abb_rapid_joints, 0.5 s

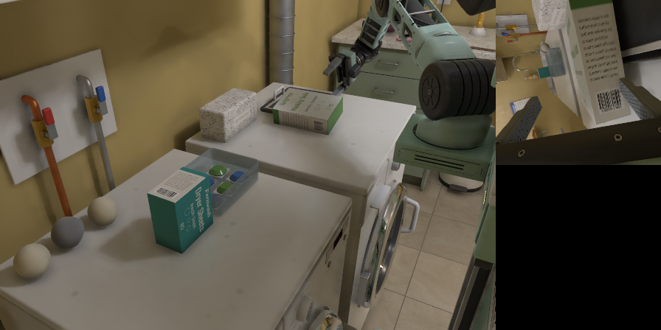R joints 54 65 -8 68 49 102 -66, 614 -464 110, 26 88 -41, 0 -42 -91, 110. Torso joints 708. Camera 177 785 591, 44 -74 -51, -86 -50 -3
MoveAbsJ [54.0,65.0,-7.7,68.4,48.8,102.4,-66.3], vmax, fine, tool0;
g_MoveTo 110.0;
Set_torso [707.8];

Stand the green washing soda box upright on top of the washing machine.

MoveAbsJ [52.6,65.6,-6.8,75.1,48.9,96.3,-70.6], vmax, fine, tool0;
